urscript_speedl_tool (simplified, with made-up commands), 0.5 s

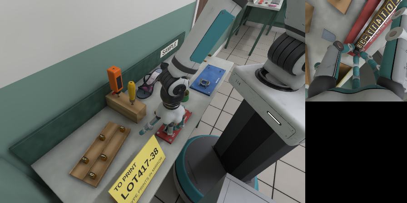R 85 528 382, 5 100 7, 58 3 -81, 22, tips 0 -20 147, 111 -36 131, 11 15 146, -11 15 146, -110 -36 132. Base. Camera 1379, 2 71 71, 100 -4 0

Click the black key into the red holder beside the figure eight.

speedl(in_tool([0.000, 0.000, 0.000, 0.00, 0.00, 0.00]), a=5)
rq_move(231)
set_thumb([0.000, 0.012, 0.000])
set_index([0.001, 0.001, -0.001])
set_middle([-0.005, -0.007, 0.002])
set_ring([0.006, -0.010, 0.002])
set_little([0.000, 0.000, 0.000])
set_base([0.000, 0.000, 0.000])
